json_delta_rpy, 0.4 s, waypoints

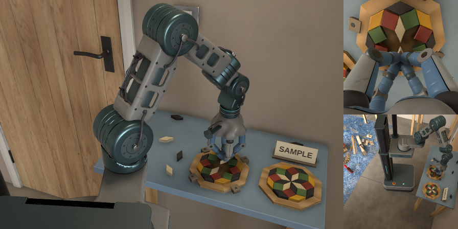R 438 -258 854, 0 0 -100, 100 9 0, 6, tips 0 -13 157, 12 0 157, 0 12 157, -13 0 157. Base. Camera -432 -164 1626, 81 7 -58, 8 -100 -1

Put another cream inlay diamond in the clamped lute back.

{"arm": {"position": {"x": 0.0, "y": 0.0, "z": -15.2}, "rotation": {"roll": 0.0, "pitch": 0.0, "yaw": -0.2}, "grip": 0.00, "thumb": {"thumb_x": 0.0, "thumb_y": 4.0, "thumb_z": -2.0}, "index": {"index_x": -7.0, "index_y": 0.0, "index_z": -3.9}, "middle": {"middle_x": 0.0, "middle_y": -7.0, "middle_z": -3.9}, "ring": {"ring_x": 6.0, "ring_y": 0.0, "ring_z": -3.0}}, "base": {"forward": 0.6, "left": 0.0, "turn_left": -0.1}}
